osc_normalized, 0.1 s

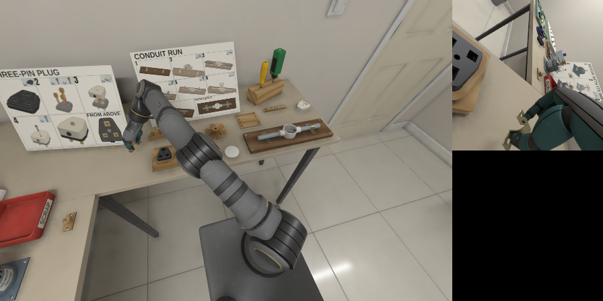R 504 363 65, 24 31 -92, -77 63 1, 11, tips 13 22 104, 13 54 105, 5 37 53. Base. Head -16 53. Camera 12 140 577, 58 -16 -80, -27 -96 0

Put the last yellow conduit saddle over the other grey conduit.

[-0.007, -0.067, 0.101, -0.031, 0.042, -0.076, 1.00, 0.000, 0.000, 0.000, 0.000, 0.000, 0.000, 0.000, 0.000, 0.000, 0.000, 0.000, 0.000, 0.000, 0.000]
